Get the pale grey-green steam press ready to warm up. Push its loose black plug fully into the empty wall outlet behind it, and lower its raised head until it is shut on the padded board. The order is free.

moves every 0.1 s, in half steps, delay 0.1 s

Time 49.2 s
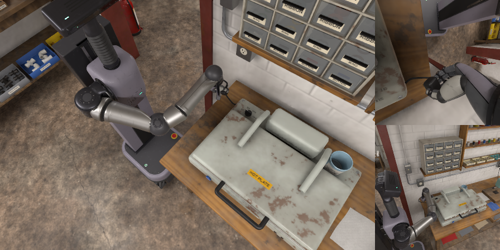C561 R523728415570570514431561538024t514521604i518559605m503558605r489555602e454695357

R504464506482426457500t499528489
R506464507481428454500
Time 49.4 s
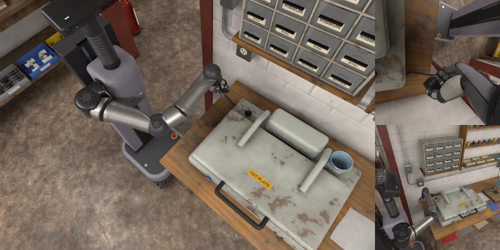C561 R524725416573563527432571519024t514521604i518559605m503558605r489556602e454694355

R506464507481430451500
R507464508478432448500
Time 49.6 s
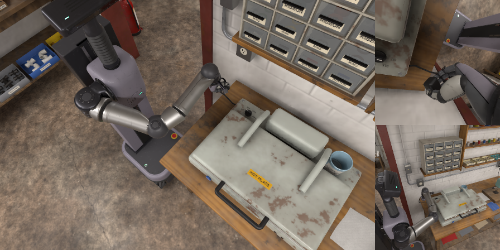C561 R524722417574555540440580501024t513521604i518559605m503558605r489556602e453693352

R507464508477436445500
R508464510474440442500
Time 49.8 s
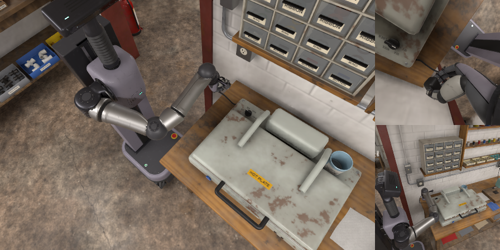C561 R525719418572547552454588485024t513521604i518559605m503558606r489557602e452692350

R508464510472442441500e487494472
R510464511471446438500e488494474
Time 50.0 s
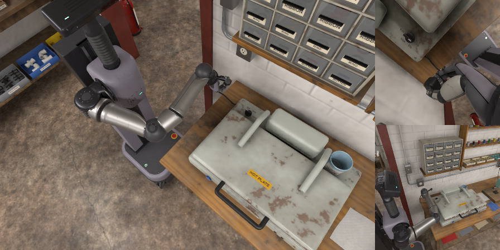C561 R526716418570541559468591475024t512521604i518559605m503558606r489557602e451691348

R510462511470450436500e486498474
R510462511469454433500
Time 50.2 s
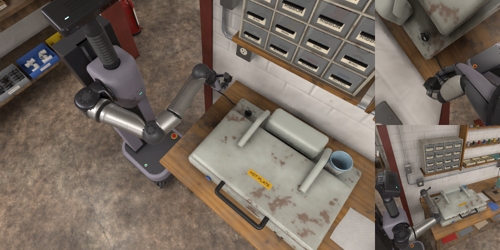C561 R527712420565532569496592461024t512521604i518559605m503558606r489557602e450690345

R509460513467458432500
R511460514464462430500
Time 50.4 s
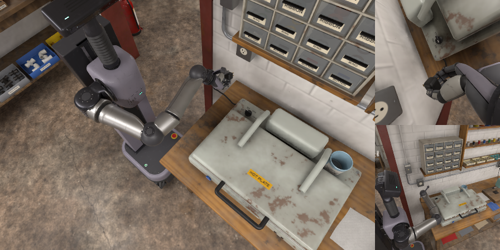C561 R528709421560526576520587455024t512521604i518559605m503558606r489557602e449690343

R511460514462466430500
R511460514458470428500
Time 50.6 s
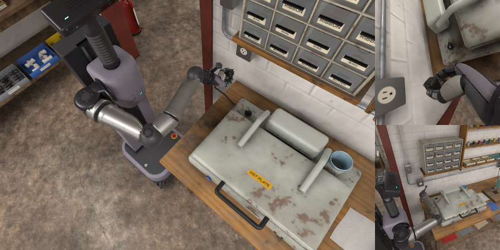C561 R529706422556522580542576450024t512521604i518559605m503558606r489557602e448689342

R510460516457474430500t501527490m500490496r502493498e496500494
R510460516457478430500
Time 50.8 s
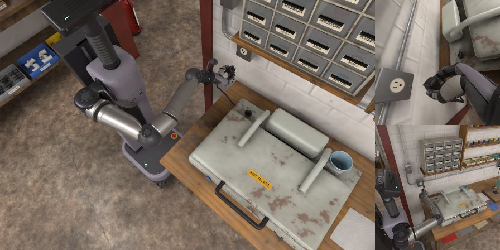C561 R530702423553520583561558447024t512521604i518559605m503558606r489557602e448687341

R510462516460482433500
R509466513464484439500
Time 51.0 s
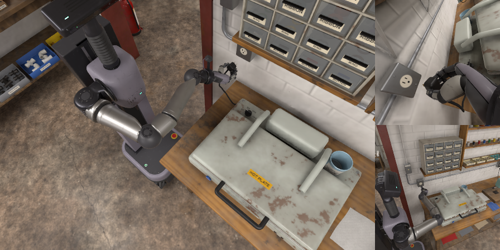C561 R531699425551520584575537446024t512521604i518559605m503558605r490557602e448688340

R508472510471488449500
R505478509478490461500
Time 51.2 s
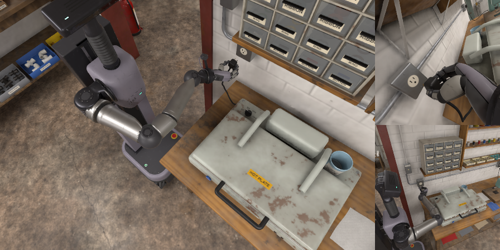C561 R532696426550519584583516447024t513521604i518559605m503558605r490556602e448688341

R504484506484494473500
R502490505490496484500
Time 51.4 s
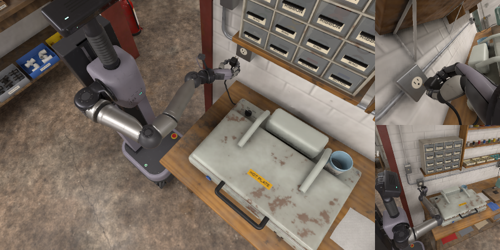C561 R532694427550519584586501449024t513521604i518559605m503558605r491556602e448689341

hold
hold
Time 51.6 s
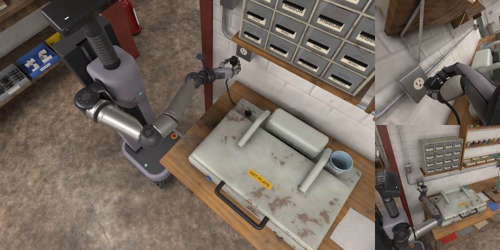C561 R533693427550519584586494450024t513521604i518559605m503558605r491556602e448690341

hold
R504498506496504500500
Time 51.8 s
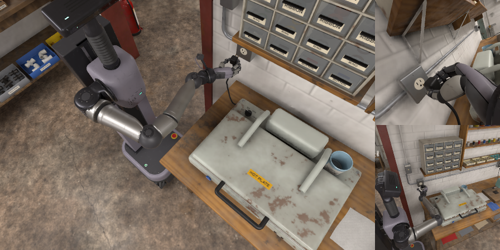C561 R533693427550519585587493450024t513521604i518559605m503558605r491556602e448690341

R511498514492506503500
R519500526487510505500
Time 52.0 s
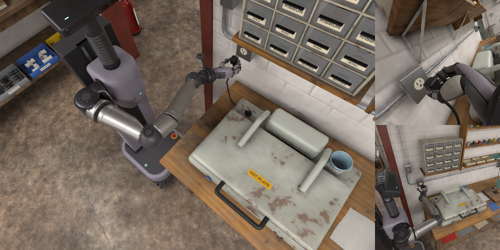C561 R533693427550519584586493450024t513521604i518559605m503558605r491556602e448690341

R525500531483512508500
R524498533486510507500t502528490i499483495m501490496r500494498
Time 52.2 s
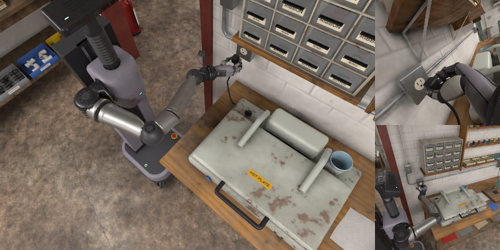C561 R534693429552523582585493448024t513521604i518559605m503558605r491556602e450688344

R524498529489506504500
R521498525
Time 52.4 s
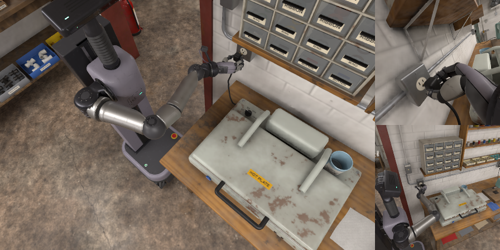C561 R537693433555528579583492445024t513521604i517559605m503558605r490556602e452684348

R520498523
R517498521
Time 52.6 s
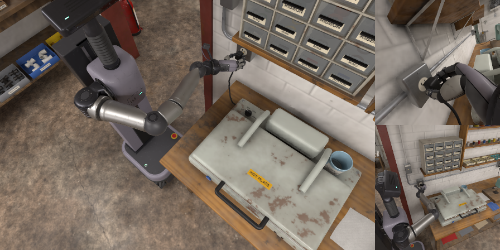C561 R539694435555529578583491445024t514521604i517559605m503558605r490555602e453683351

R515498520
R515498520
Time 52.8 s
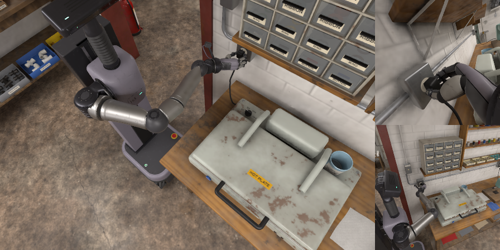C561 R541694436555530578583491445024t514521604i517559605m503558605r490555602e454683354

R516498518e507506523
R515498520
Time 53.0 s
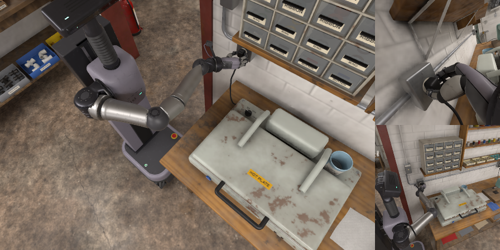C561 R542694437555530578583491445024t513521604i517558605m503557605r490555602e455683356

R518498524
hold
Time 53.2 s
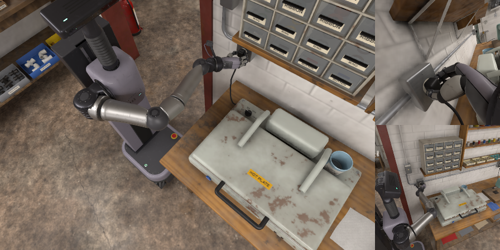C561 R543693438555530578583491445024t512520604i517558605m503557605r490555602e455683357

R514500522t504530488i501486495m500493497r500497499
hold
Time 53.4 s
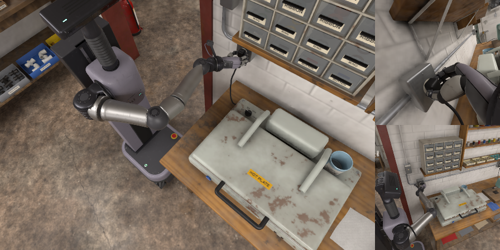C561 R543693438555530578583491445024t512519604i516557604m503556604r490554602e456683358

R512500521
hold
hold
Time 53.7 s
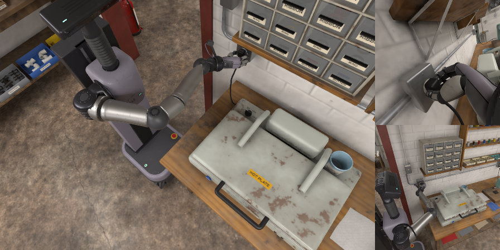C561 R543693438555530578583492445024t512519604i517556604m503556604r490554601e456683358

R505500513
R498500508
R495500502
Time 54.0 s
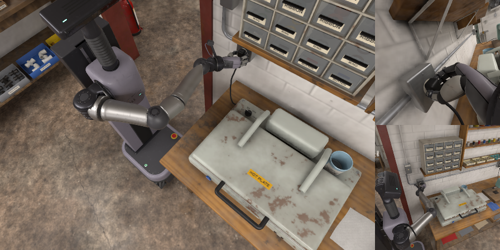C561 R543693438555530578583492445024t512519604i517556604m503556604r490554601e456683358

R490498498
R490498498
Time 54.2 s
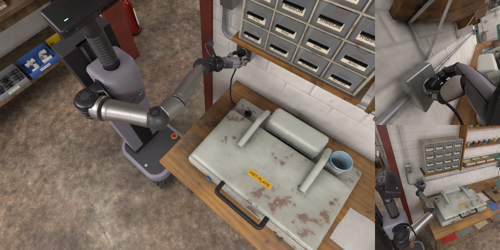C561 R543694438555530578583492445024t513519604i517557604m503556604r490555601e456683357

hold
Rt502529489i499484496m501491497r500496499
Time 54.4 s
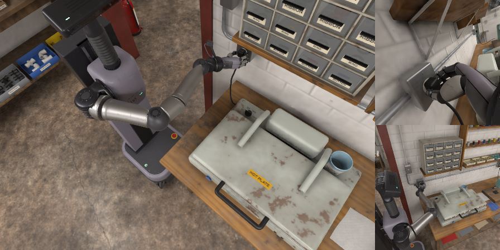C561 R542694438555530578583491445024t513520604i518558604m503557605r490556602e455683356

hold
R493498497
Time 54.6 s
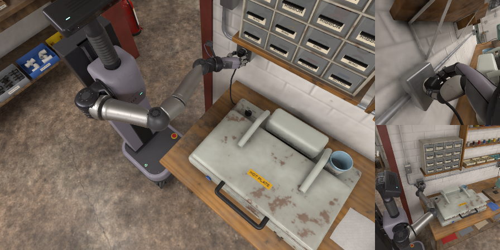C561 R542694438555530578583491445024t513521604i517559604m503558605r490556602e455683356

R495498497
R496498500
R499498502t501528490i500483495r500495498
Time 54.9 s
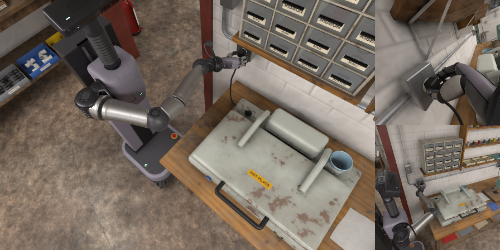C561 R542694437555530578583491445024t513521604i517559605m503558605r490556602e455683355

R499498502t500515496i500491498m500495498r500497499
R499498502t501500500i500500501m500500501r500500501
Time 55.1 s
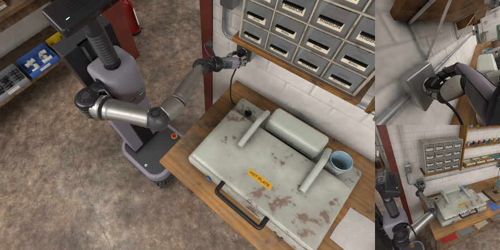C561 R542694438555530578583491445024t513521604i517559605m503558605r490556602e455683356

Rt500499500i500502500m500502500r500502500
Rt500498500i500503500m500503500r500503500
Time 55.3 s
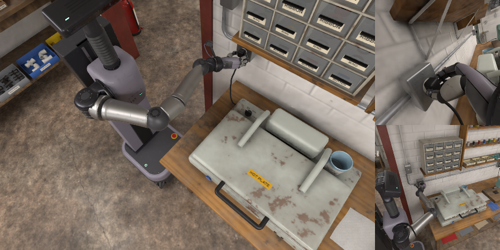C561 R542694437555530578583491445025t513520604i517559605m503558605r490556602e455683356

Rt500497499i500504499m500504499r500504499
Rt500493500i500507500m500507500r500508500
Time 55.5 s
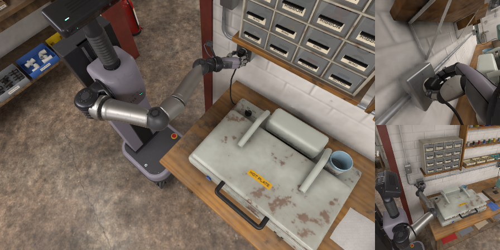C561 R542694437555530578583491445028t513519604i517560605m503559606r490557602e455683356

Rt500494500m500505500r500507500
Rt500496500i501502500
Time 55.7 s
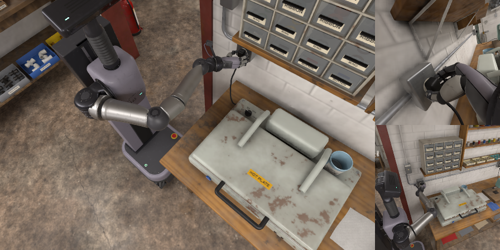C561 R542693438555530578583491445034t513516604i517564605m503563605r489561602e455683356

R495498496i501500500m500502500r500503500
R486496487t500499500m500501500
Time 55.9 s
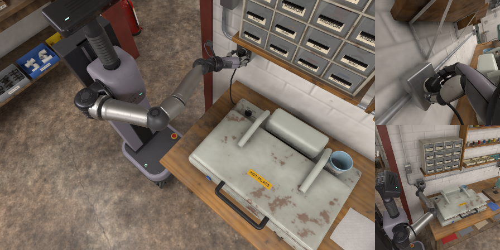C561 R542693438555530578583491445041t513513604i517567605m503566605r489565602e455683356

R473492472t500497500i500502500m500503500r500503500
R457488458r500503500
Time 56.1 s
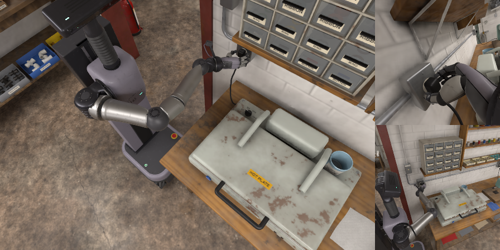C561 R542693437555530578583491445041t513512604i518566605m503566605r489566602e455683355

R446486444t500496500i500504500m500504500r500504500e470496431
R440484439e463498423
